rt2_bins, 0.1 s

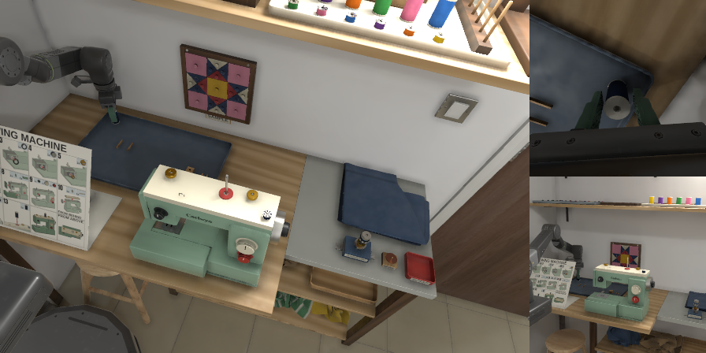R 788 72 39, 0 0 -100, 87 49 0, 40. Base. Camera -25 -602 892, 64 6 -77, 23 -96 12

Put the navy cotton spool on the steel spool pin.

0 128 128 128 128 128 128 169 128 128 128
